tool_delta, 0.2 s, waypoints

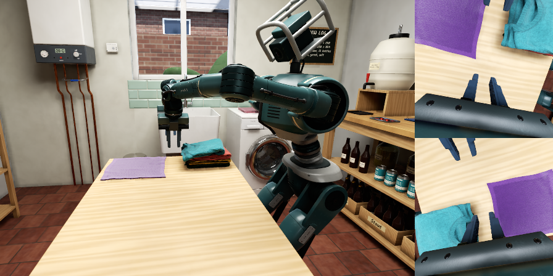R -161 261 1070, 4 96 -27, -99 0 -16, 24. L -128 270 926, -4 98 21, 99 1 16, 25. Base. Camera 1230, 0 26 97, 100 -1 0

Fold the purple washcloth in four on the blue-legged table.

R463522497500491501502 L509484521500494501501 B500500500
